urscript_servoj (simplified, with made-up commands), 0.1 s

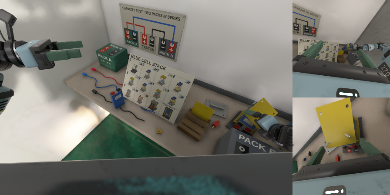R joints 90 98 -120 123 7 -41 -50, 363 -526 131, 70 -24 -67, -64 -62 -45, 110. L joints 43 46 -10 113 -66 58 -23, 456 192 455, 32 -94 -7, -92 -33 23, 110. Torso joints 513. Base. Camera 97 -3 635, 65 -2 -76, -4 -100 0
right: servoj([1.5792, 1.7116, -2.0995, 2.1548, 0.1169, -0.7167, -0.8714])
right: rq_move(0)
left: servoj([0.7590, 0.8091, -0.1706, 1.9701, -1.1594, 1.0068, -0.3963])
left: rq_move(0)
set_torso([0.513])
set_base([0.000, 0.000, 0.0000])

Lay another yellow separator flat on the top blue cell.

right: servoj([1.5714, 1.6572, -2.1157, 2.0943, 0.0903, -0.6984, -0.8210])
left: servoj([0.7591, 0.8089, -0.1707, 1.9694, -1.1589, 1.0072, -0.3971])
set_base([0.000, 0.000, 0.0004])
